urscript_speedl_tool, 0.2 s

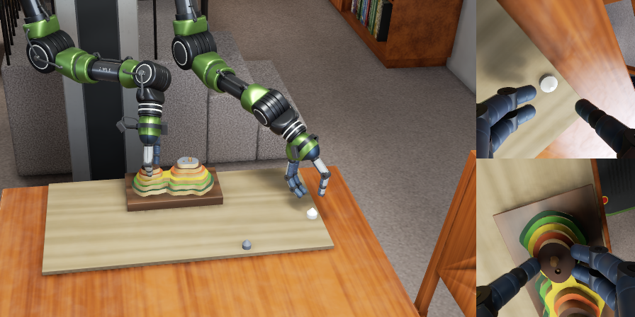R -190 991 1513, -1 100 2, 2 -2 100, 30, tips 0 -24 145, 12 24 147, -12 23 146. L 226 1009 1449, 25 93 -29, 78 -36 -51, 41, tips 0 29 146, 12 -28 146, -12 -28 147. Camera 1096, 2 54 84, 100 -4 0

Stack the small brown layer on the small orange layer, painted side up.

speedl(in_tool([-0.002, 0.001, 0.004, 0.00, 0.00, 0.00]), a=5) # right
rq_move(224) # right
set_thumb([0.000, -0.033, 0.013]) # right
set_index([0.000, 0.026, 0.010]) # right
set_middle([0.000, 0.021, 0.006]) # right
speedl(in_tool([-0.003, 0.000, 0.025, 0.23, 0.05, 0.00]), a=5) # left
rq_move(172) # left
set_thumb([0.000, 0.000, 0.000]) # left
set_index([0.000, 0.000, 0.000]) # left
set_middle([0.000, 0.000, 0.000]) # left
